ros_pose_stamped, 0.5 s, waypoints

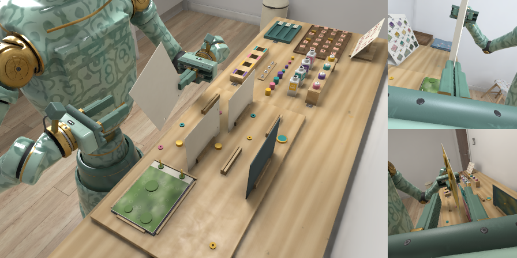R 379 -204 373, 17 99 -1, 99 -17 0, 40. L 393 25 290, 0 -100 0, -100 0 1, 1. Base. Camera 820 -576 813, -39 61 -69, 86 52 -3
right_pose: {position: {x: 0.3789, y: -0.2043, z: 0.3726}, orientation: {x: -0.543, y: -0.458, z: -0.537, w: 0.455}}
right_gripper: {position: 0.0404}
left_pose: {position: {x: 0.3932, y: 0.0250, z: 0.2904}, orientation: {x: 0.505, y: -0.498, z: 0.495, w: 0.503}}
left_gripper: {position: 0.0006}
base: {forward: 0.0000, left: 0.0000, turn_left: 0.000}

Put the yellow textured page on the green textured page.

right_pose: {position: {x: 0.3949, y: -0.1628, z: 0.3766}, orientation: {x: -0.504, y: -0.499, z: -0.497, w: 0.500}}
right_gripper: {position: 0.0004}
left_pose: {position: {x: 0.3948, y: 0.0255, z: 0.2899}, orientation: {x: 0.505, y: -0.497, z: 0.495, w: 0.504}}
left_gripper: {position: 0.0001}
base: {forward: 0.0001, left: 0.0000, turn_left: -0.001}
